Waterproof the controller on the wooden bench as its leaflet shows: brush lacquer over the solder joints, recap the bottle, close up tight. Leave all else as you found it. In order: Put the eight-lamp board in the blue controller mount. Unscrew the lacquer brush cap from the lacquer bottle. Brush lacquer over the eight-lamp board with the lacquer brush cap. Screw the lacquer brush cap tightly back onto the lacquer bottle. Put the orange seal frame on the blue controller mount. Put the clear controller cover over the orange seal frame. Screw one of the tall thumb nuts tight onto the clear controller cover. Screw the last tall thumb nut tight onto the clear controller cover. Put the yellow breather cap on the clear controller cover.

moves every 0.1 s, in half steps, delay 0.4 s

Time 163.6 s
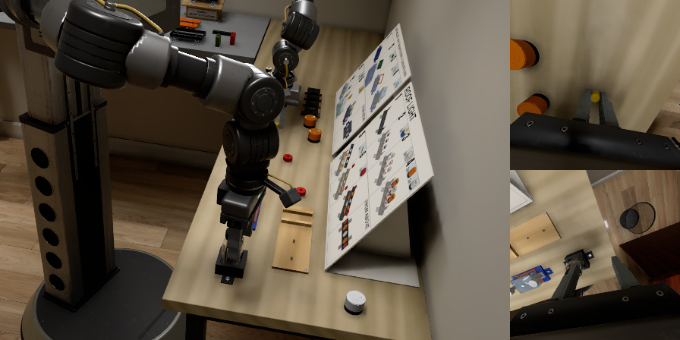C532 R512664443500600500469500405060e457571432 L538693612500600500401500514015e551588661

hold
hold
L498478499
L498454493
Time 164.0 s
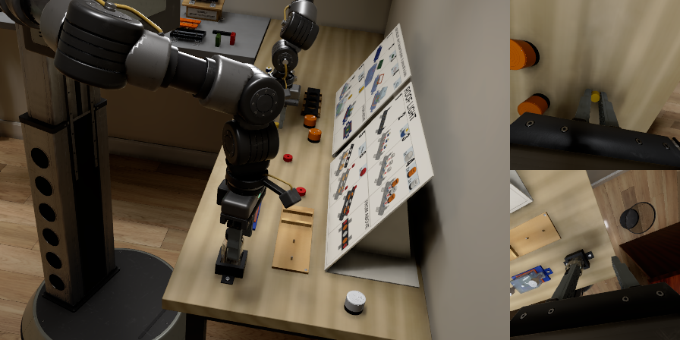C532 R512665443500600500469500405060e457571432 L538693612501600500401501514015e551588660

L494436472e514454473
L488430448
L482442423501500503500
L480462407
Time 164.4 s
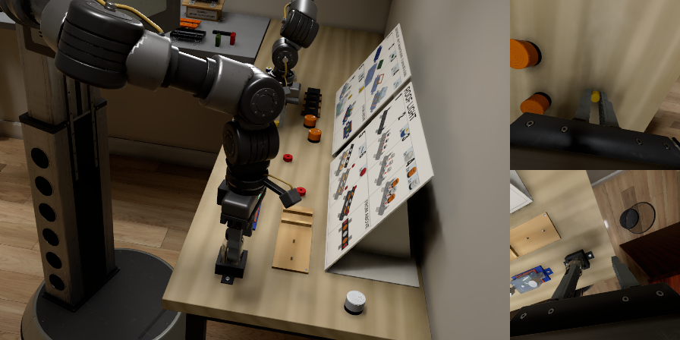C532 R512665443500600500469500405060e457571432 L538690611501600500401501514015e551587660

L479482398
L480494396
L478500395e504500377
L476500395
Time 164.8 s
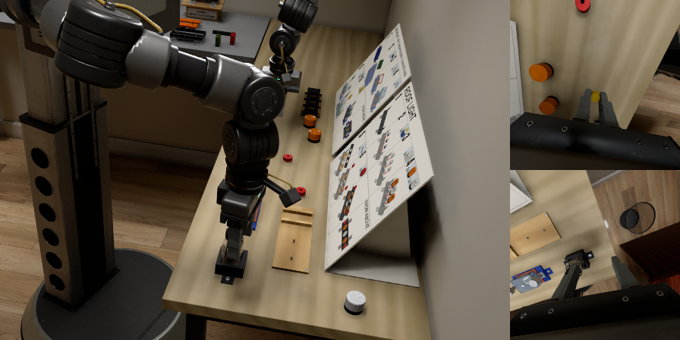C532 R512664443500600500469500405060e457571432 L536678602500600500401500514015e555579651

L477498393
L477500393
L477500393
L478500395
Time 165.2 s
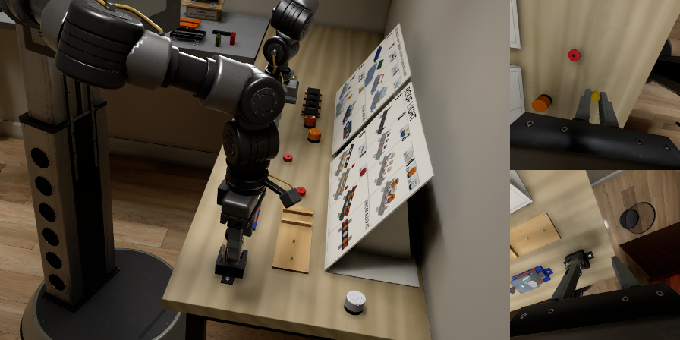C532 R512664443500600500469500405060e457571432 L531676578500600500401499514015e558578626

L478498395
L478500395e462500402
L476500395
L479498393
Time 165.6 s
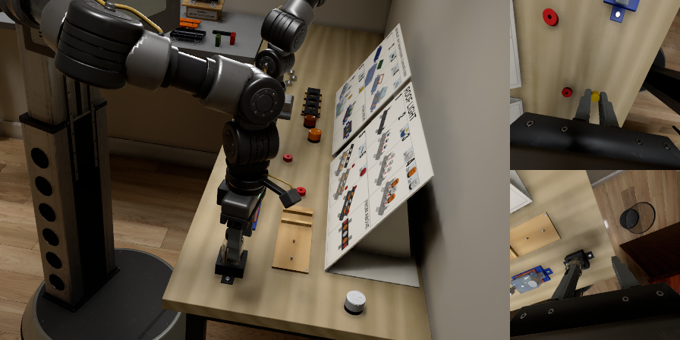C532 R512665443500600500469500405060e457571432 L526676555499600501401499514015e555579604

L479498393
L479500398
L480500407
L483500421
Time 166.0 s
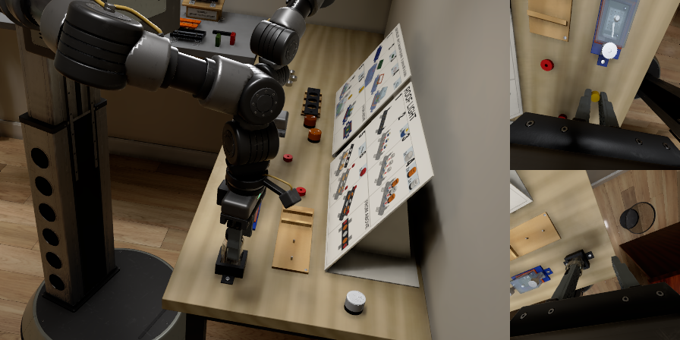C532 R512665443500600500469500405060e457571431 L522676533499600501401499514015e548579584

L488500442
L492502465
L496502483
L500500496
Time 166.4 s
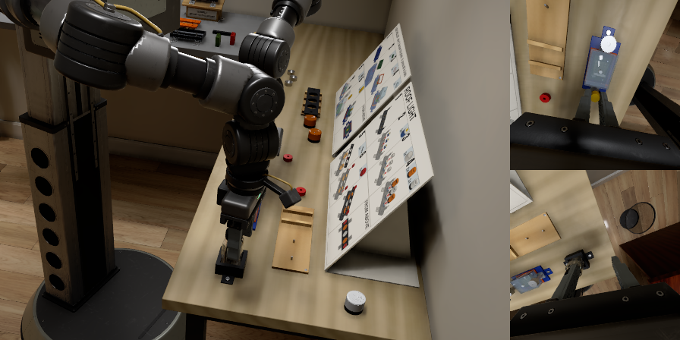C532 R512665443500600500469500405060e457571431 L518676513499600501401499514015e536581566

hold
hold
hold
hold
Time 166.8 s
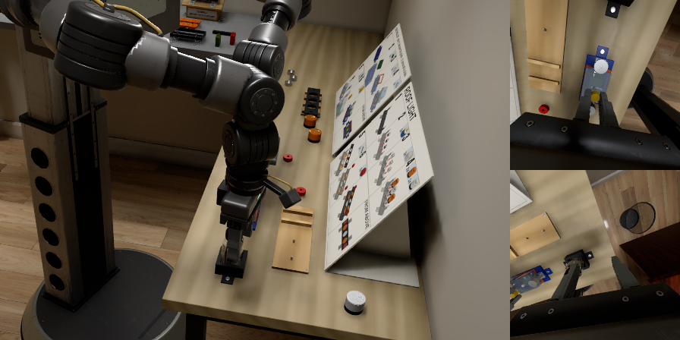C532 R512665443500600500469500405060e457571431 L517676506500600500401499514015e530581559

hold
L500510500
L500522500
L499526502
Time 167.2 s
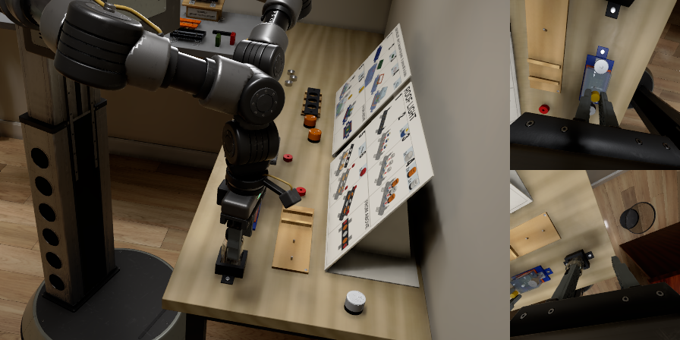C532 R512665443500600500469500405060e457571431 L517676506500600500401500514015e530581559

L500520500
L500512500
hold
hold
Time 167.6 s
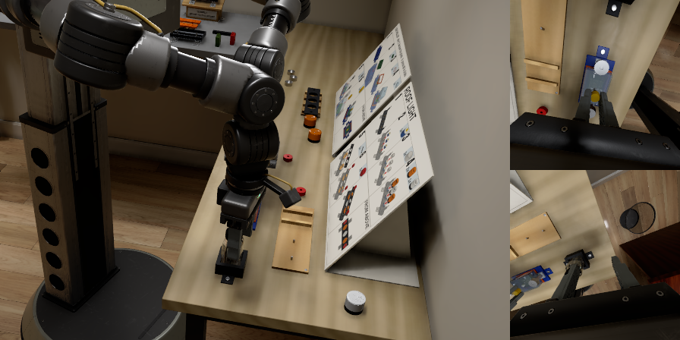C532 R512664443500600500469500405060e457571431 L517678506499600500401499514015e530583559

hold
L499500502
L499502502
L499504502
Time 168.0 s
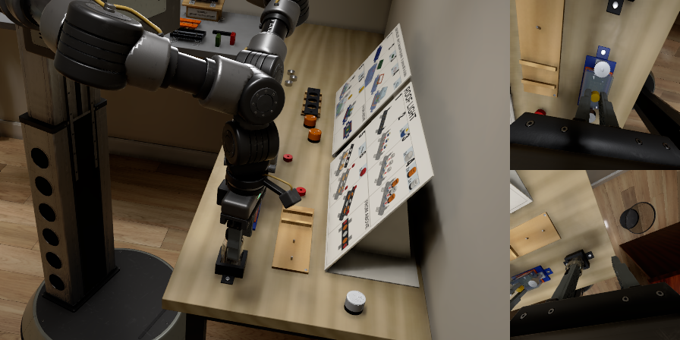C532 R512665443500600500469500405060e457571431 L517681506500600500401500514015e529585559

L500508500501500498500
L500508500
L500508500
L500508500
